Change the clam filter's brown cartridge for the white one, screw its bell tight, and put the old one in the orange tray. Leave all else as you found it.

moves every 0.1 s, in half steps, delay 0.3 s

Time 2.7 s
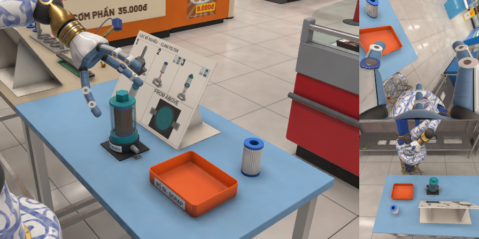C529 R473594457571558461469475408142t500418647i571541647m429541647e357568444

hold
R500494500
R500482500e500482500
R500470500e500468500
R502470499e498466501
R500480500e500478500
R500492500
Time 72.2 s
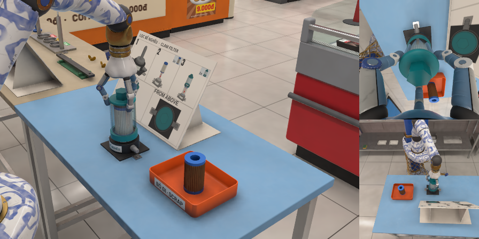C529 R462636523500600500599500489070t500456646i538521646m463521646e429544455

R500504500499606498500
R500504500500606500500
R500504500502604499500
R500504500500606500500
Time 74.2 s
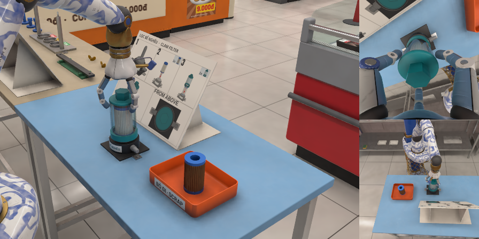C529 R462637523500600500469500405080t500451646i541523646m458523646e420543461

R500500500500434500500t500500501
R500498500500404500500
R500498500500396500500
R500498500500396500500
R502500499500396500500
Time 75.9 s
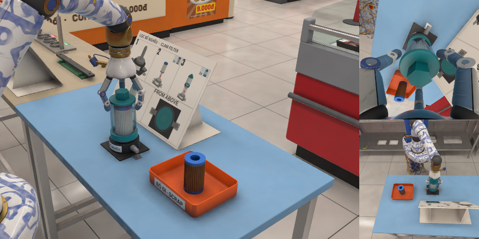C529 R462636523500600500573500568082t500451647i542524646m458524646e433545453

R499500498500396500500
R500500500500394500500
R500498500500396500500e527514488
R500498500500396500500
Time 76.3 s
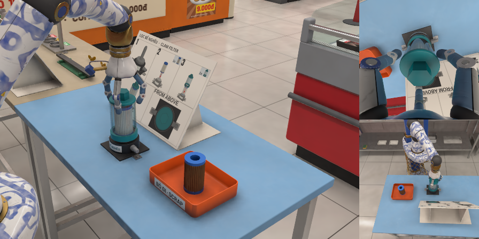C529 R462636523500600500512500599082t500451647i542524646m457524646e438546450

R500500500500396500500
R500500500500396500500
R500500500499396498500e528518490
R500500500500396500500
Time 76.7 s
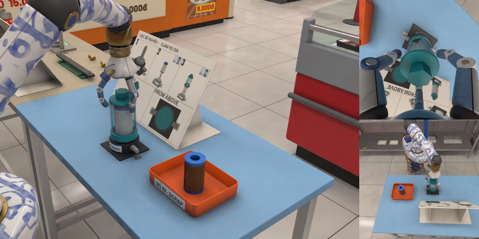C529 R462635523500600500429500571082t500451647i542524646m458524646e443549448

R500500500500396500500
R500498500500396500500
R499500498500396500500
R500500500500396500500
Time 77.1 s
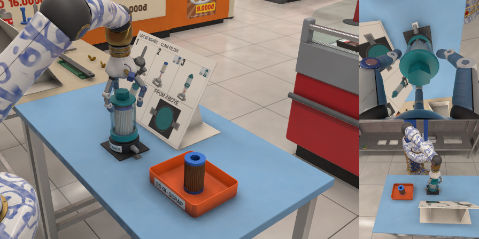C529 R462636523500600500400500498082t500451647i542524646m457524646e449553445

R500500500500396500500e525528492
R500500500500396500500
R500500500500420500500
R500498500500462500500
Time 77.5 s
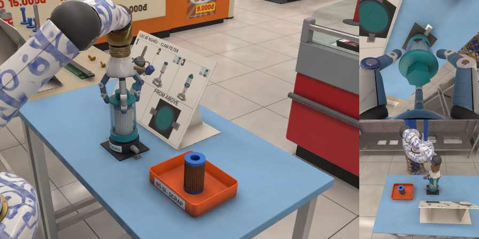C529 R462635523500600500432500427082t500451647i542524646m457524646e454557444

hold
hold
Rt500506500i495497501m505497501
Rt500511500i490495501m510495501
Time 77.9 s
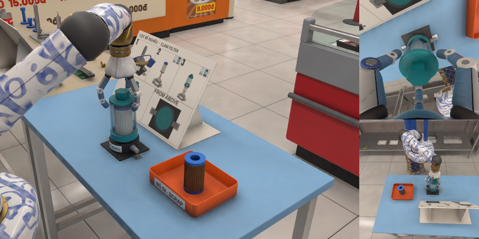C529 R462635523500600500482500402082t500451647i542524646m457524646e457561443

Rt500504499i494497500m506497500
Rt500512497i484491496m516491496
Rt500523493i472483489m529483489
Rt500530491i465480485m535480485
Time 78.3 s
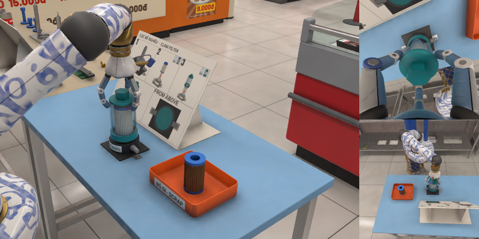C529 R462635524500600500482500402073t500455647i538522647m461522647e457561443

R500500500500524500500
R500500500500566500500
R500498500500596500500t500528492e483480504
R500498500500604500500m534480486
R502498499500604500500
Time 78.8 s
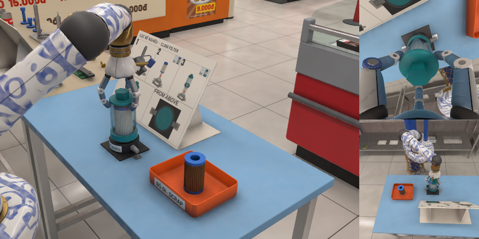C529 R462635523500600500479500402070t500456646i537522646m463522646e457561443

R502498499500606500500
R500498500500604500500
R500498500500604500500e478482508
R500498500500604500500
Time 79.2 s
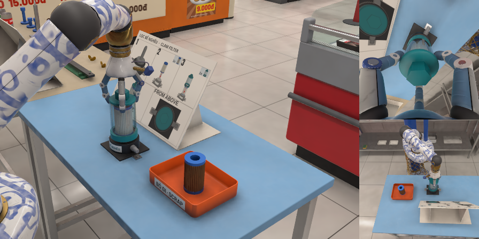C529 R462635524500600500415500448070t500457646i537522646m463522646e452556444

R502498499500604500500i467479486m534479486
R502498499500606500500
R502498499500604500500
R502498499500604500500e479488509
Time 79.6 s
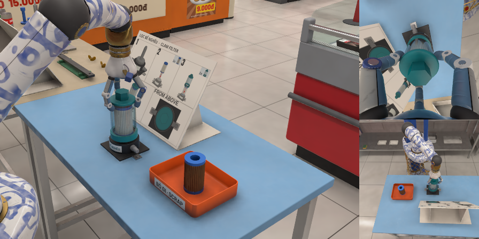C529 R462636524500600500403500524070t500457646i537522646m463522646e447552446

R502498499500604500500
R502498499500604500500
R500498497500604500500
R500498497500606500500t500527492i466479485m533478485
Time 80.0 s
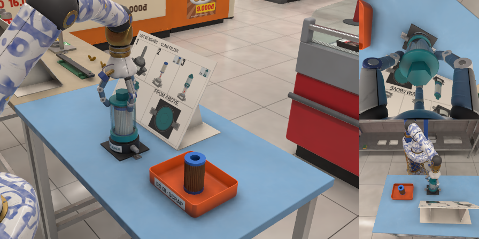C529 R462636524500600500442500581070t500457646i537522646m463522646e441548449

R502498499500606500500
R502498499500604500500e482494510
R500498497500604500500
R500498497500604500500
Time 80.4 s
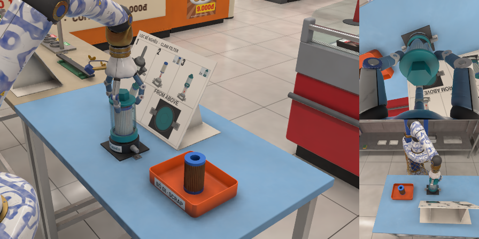C529 R462636524500600500528500596070t500457646i537522646m463522646e436546451

R499498498499604498500
R499498498499604498500
R499498498502604499500e485494507
R500498497502604499500
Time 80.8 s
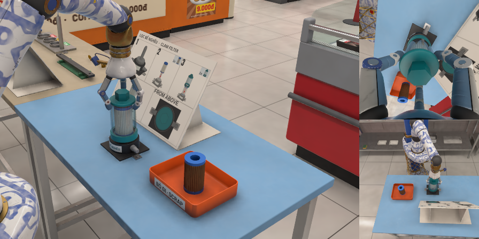C529 R462636524499600500589500546070t500456646i538521646m463522646e432544454

R502498499500604500500
R500498500500604500500m532478486
R499498498500604500500
R499498498500604500500
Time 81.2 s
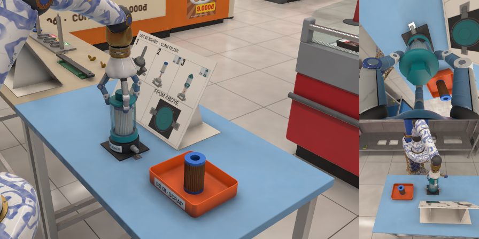C529 R462636523500600500595500469070t500456646i538521646m463521646e428543456

R500498500500606500500
R500498500499604498500
R500498500499604498500
R500498500502580499500e490500503
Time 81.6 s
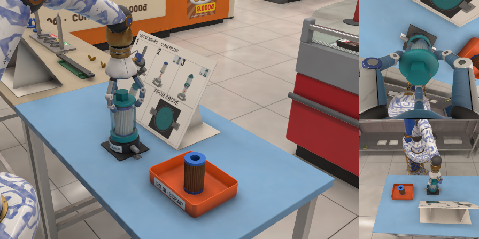C529 R462636523499600500552500415070t500456646i537521646m463521646e423543459

R500496500502538499500
hold
hold
Rt500521495i474483491m525483491
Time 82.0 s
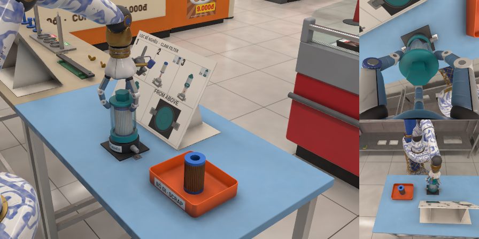C529 R462636523500600500472500404070t500456646i537521646m463521646e420543461

Rt500507499i491494498m509494498
Rt500499500i501500500m500501500
Rt500499500i501501500m499501500
R500498500t500499500i501501500m499501500
Rt500498500i501500500m499500500
Rt500496500i504502500m497502500
Ri505502500m496502500
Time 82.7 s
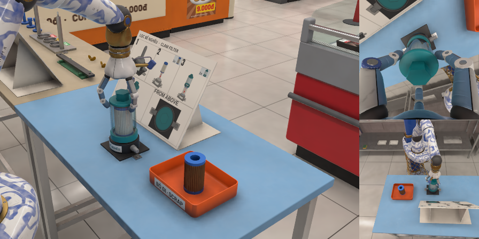C529 R462636523500600500468500405075t500454646i539523646m461523646e420543461

Rt500498500i503501500m497502500
Rm499501500
R500500500498492501500
R500500500498456501500
R500500500500416500500
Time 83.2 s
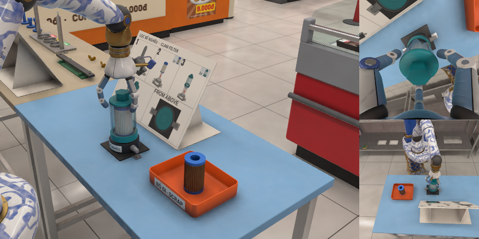C529 R462636523500600500468500405083t500450646i543525646m457524646e419543461

R500500497500398500500
R502500499500396500500
R500500500500396500500
R500498500500396500500
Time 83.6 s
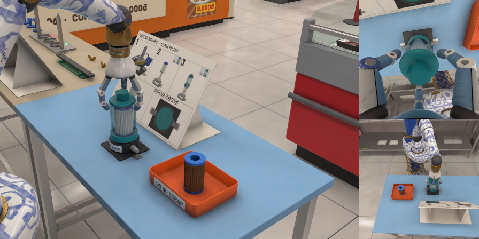C529 R462636523500600500511500401083t500450646i543525646m457525646e421543460

R500498500500396500500
R500500500500396500500e525502487
R500500500498394501500
R502500499498394501500
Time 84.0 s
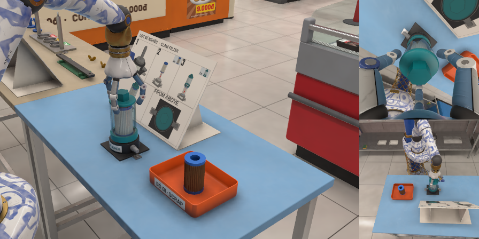C529 R462636523500600500579500439083t500450646i543525646m457525646e424543458

R500500500500396500500
R500500500500396500500
R500500500500396500500
R500500500498396501500
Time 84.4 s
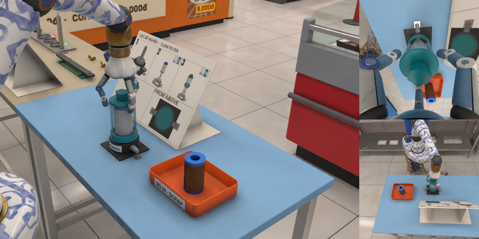C529 R462636523500600500599500515083t500450646i543525646m457525646e429544455

R500500500498396501500e527510488
R502500499500396500500
R502500499500396500500
R498500501500396500500
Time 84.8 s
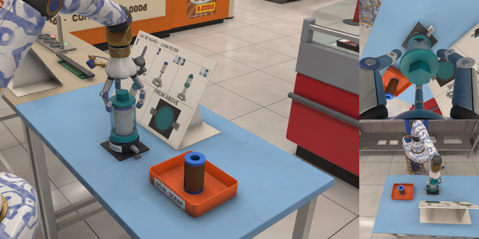C529 R462636523500600500558500581083t500450646i543525646m457525646e433545453

R500500500500396500500
R502500499500396500500e528514487
R500500500500396500500
R500500500499396498500
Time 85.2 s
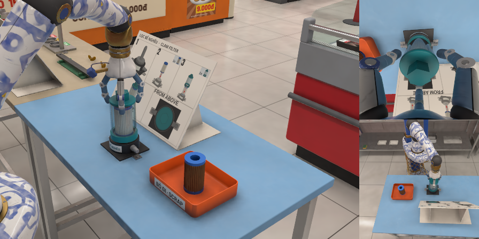C529 R462636524500600500482500598083t500450646i543525646m457525646e438547450

R499500498499396498500
R500500500500396500500
R500500500498396501500e530522489
R500500500498396501500
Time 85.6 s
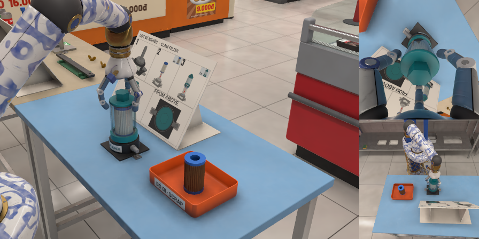C529 R462636523500600500422500563083t500450646i543525646m457525646e444550447

R500500500500396500500
R500500500500396500500
R499500498500396500500
R500500500500394500500e526526491
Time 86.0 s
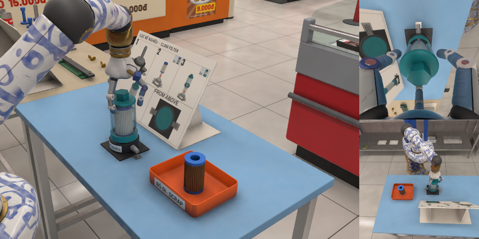C529 R462636523500600500402500478083t500450646i543525646m457525646e450554445

R500500500500396500500
R500500500500404500500
R500500500500440500500
R500500500500480500500
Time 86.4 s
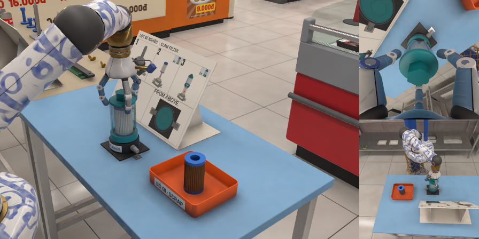C529 R462636523500600500440500420083t500450646i543525646m457525646e455558444

R500500500
Rt500503500i497499500m502499500
Rt500508500i493496500m507496500
R500500500500500500500t500501500i499499500m502499500
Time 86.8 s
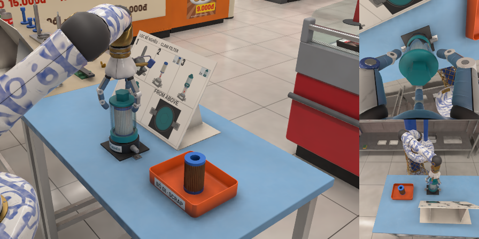C529 R462636523500600500482500402083t500450646i543525646m457525646e457561443

Rt500508499i489494498m511494498
Rt500519496i477487494m523486494
Rt500529492i465480486m535480486
R500498500500508500500t500529491i465480485m536480485
R500498500500544500500
R500498500500580500500i466481486
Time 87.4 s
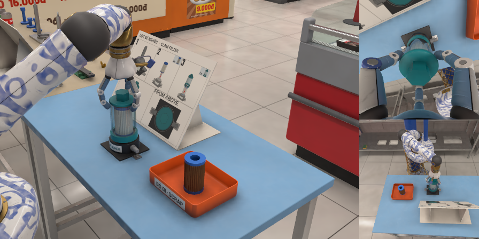C529 R462636523500600500482500402072t500456646i538522646m462522646e457561443

R500498500500598500500e483482504
R499498498500600500500t500527492m535479486
R502498499500600500500
R500498500500602500500
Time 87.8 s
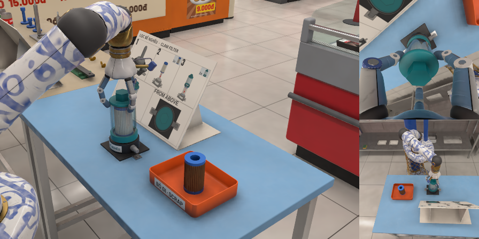C529 R462636524500600500451500413070t500457646i537521646m462522646e455559444

R500498500502602499500
R502498499502602499500
R502498499500600500500e481484508
R502498499500600500500
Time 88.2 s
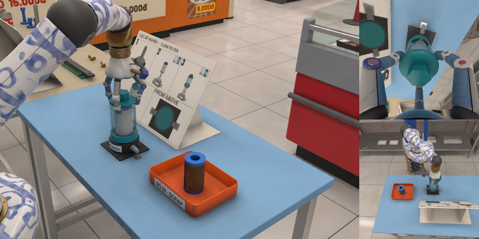C529 R462636524500600500404500471070t500457646i537521646m462522646e451555445

R502498499500602500500
R500498500500600500500
R500498500500602500500
R502498499500602500500
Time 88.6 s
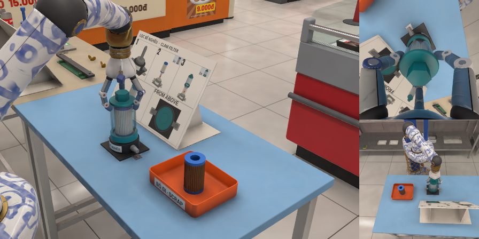C529 R462636523500600500412500547070t500457646i537522646m462523646e446551447

R502498499499600498500e481492508
R502498499499600498500
R502498499500602500500i465481485m534479485
R502498499502602499500
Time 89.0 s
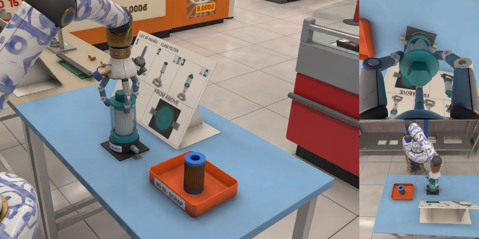C529 R462637524499600500471500596070t500457646i537521646m463522646e440547450

R500498497500600500500
R502498499500600500500
R502498499500602500500
R500498497500602500500
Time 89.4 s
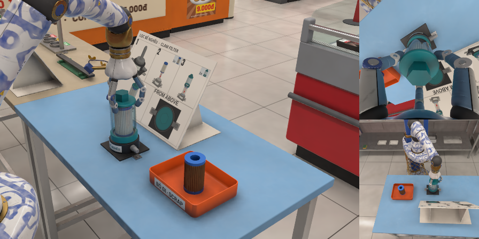C529 R462637524500600500546500589070t500457646i538521646m463522646e435546452

R500498497499600498500i464482486e484496508
R500498497499600498500
R500498497500602500500
R500498497500602500500
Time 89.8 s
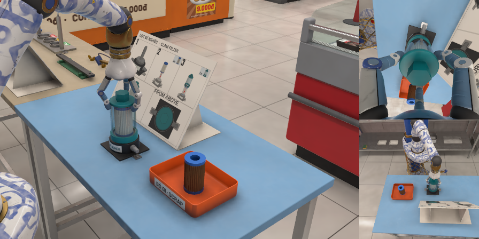C529 R462637524499600500592500540070t500457646i538521646m463522646e431544454

R500498497500600500500
R500498497500600500500
R499498498500600500500
R499498498500598500500
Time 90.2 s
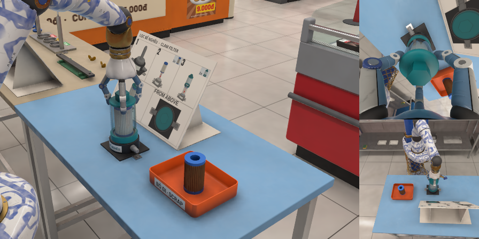C529 R462637524500600500589500455070t500457646i537521646m463522646e427544457

R499498498500586500500e489498506
R500496497500570500500
R502496499500552500500i463483485m533478485
R500498500500536500500
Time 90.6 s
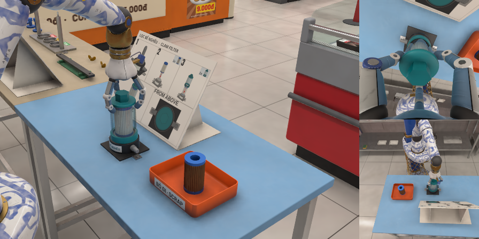C529 R462637524500600500534500406070t500457646i538521646m463522646e422543459

R502496499500520500500i462486485m531476486
R503496497500510500500i459489485m528473486
hold
Ri457491485m526472487
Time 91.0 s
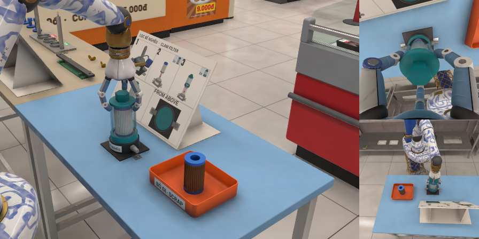C529 R461637524500600500497500400070t500457646i540519646m466525646e421543460

Rt500521495i466489490m523481491
Rt500507499i488497499m507492499
Rt500499500i501500500m500501500
Rt500499500i501501500m499500500
Rt500499500i501501500m499500500
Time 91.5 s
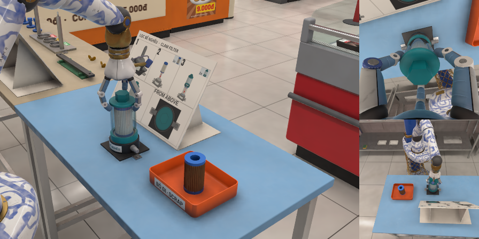C529 R461637524500600500493500400071t500457646i542518646m467526646e421543460

Rt500499500i502502500m499500500
Rt500496500i504504500m494502500
Rt500492500i504506500m490502500
R500500500i502506500m490500500
